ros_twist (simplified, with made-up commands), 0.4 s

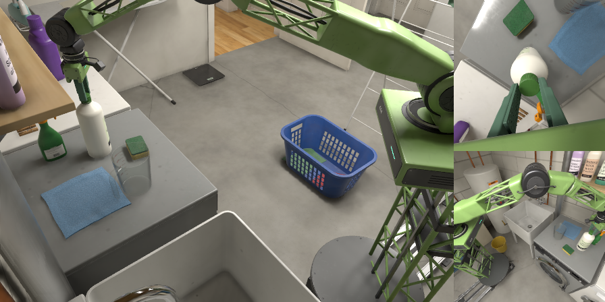R 1137 -21 244, 1 0 -100, -19 98 0, 32. Base. Camera 530 935 935, 10 -74 -66, -99 -15 2

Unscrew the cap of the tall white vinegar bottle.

twist: {linear: {x: 0.001, y: -0.001, z: -0.023}, angular: {x: 0.00, y: 0.00, z: 0.00}}
gripper: {position: 0.000}
cmd_vel: {linear: {x: 0.000, y: 0.000}, angular: {z: 0.000}}
